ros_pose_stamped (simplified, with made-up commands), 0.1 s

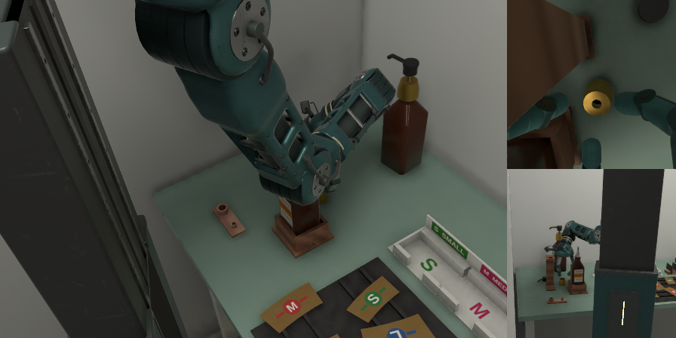R 267 308 68, -14 4 -99, 93 -33 -14, 46, tips 0 -31 152, 27 16 152, -27 16 153. Base. Camera 59 -488 872, 7 73 -68, 97 -19 -11
pose: {position: {x: 0.2675, y: 0.3084, z: 0.0685}, orientation: {x: -0.814, y: -0.577, z: 0.042, w: 0.057}}
gripper: {position: 0.0465}
thumb: {thumb_x: 0.0000, thumb_y: -0.0314, thumb_z: 0.1525}
index: {index_x: 0.0274, index_y: 0.0158, index_z: 0.1525}
middle: {middle_x: -0.0274, middle_y: 0.0158, middle_z: 0.1526}
base: {forward: 0.0000, left: 0.0000, turn_left: 0.000}

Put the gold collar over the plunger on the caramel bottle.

pose: {position: {x: 0.2684, y: 0.3089, z: 0.0644}, orientation: {x: -0.814, y: -0.576, z: 0.042, w: 0.057}}
gripper: {position: 0.0451}
thumb: {thumb_x: 0.0000, thumb_y: -0.0307, thumb_z: 0.1523}
index: {index_x: 0.0264, index_y: 0.0158, index_z: 0.1525}
middle: {middle_x: -0.0264, middle_y: 0.0158, middle_z: 0.1526}
